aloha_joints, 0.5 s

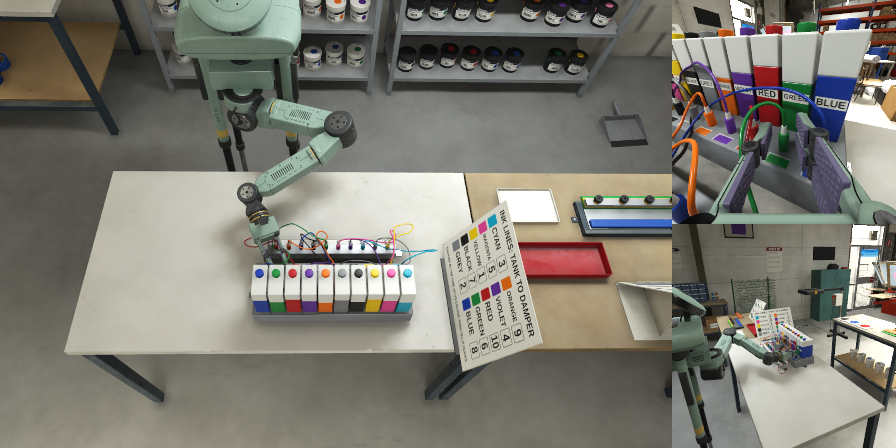R joints -70 102 100 135 -12 -83 75, 789 117 92, 90 37 -20, 38 -92 0, 30. Torso joints 610. Base. Camera 1438 231 1434, -51 4 -86, 4 100 3
[-1.219, 1.783, 1.744, 2.349, -0.213, -1.448, 1.316, 0.25, 0.610, 0.000, 0.000, 0.000]

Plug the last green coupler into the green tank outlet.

[-1.220, 1.784, 1.743, 2.352, -0.214, -1.451, 1.316, 0.42, 0.610, 0.000, 0.000, 0.000]
